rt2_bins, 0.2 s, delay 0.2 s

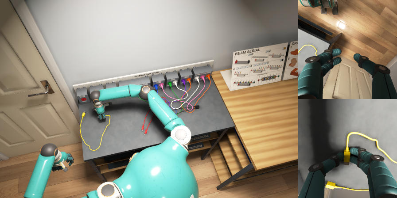R 574 -12 21, -2 3 -100, -95 31 3, 11, tips 0 -15 145, 12 13 147, -12 12 146. L 381 329 147, 0 -1 -100, 1 100 -1, 28, tips 0 23 145, 12 -22 146, -12 -22 146. Base. Camera -154 212 1384, 39 -35 -85, -64 -77 2

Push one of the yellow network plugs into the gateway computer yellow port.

0 128 128 141 128 128 128 255 128 129 129 128 126 128 128 126 127 128 128 128 128 128 128 199 128 128 128 128 128 128 128 128 128 128 128 128
